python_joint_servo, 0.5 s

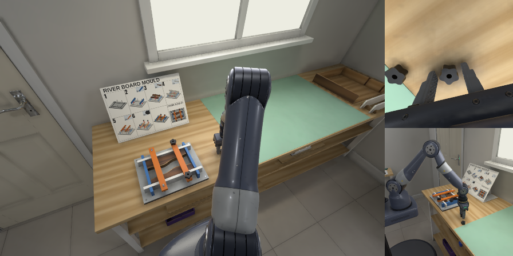R joints 34 53 86 0 41 -19, 452 -262 796, 0 0 -100, 26 97 0, 45. Torso joints 496. Base. Camera 15 118 1524, 64 -30 -71, -42 -91 0
arm.servo_j([0.590, 0.929, 1.499, 0.001, 0.715, -0.328])
arm.gripper.move(0.045)
torso.move(0.496)
base.move(0.000, 0.000, 0.000)

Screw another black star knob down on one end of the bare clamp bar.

arm.servo_j([0.592, 0.929, 1.501, 0.011, 0.709, -0.337])
arm.gripper.move(0.000)
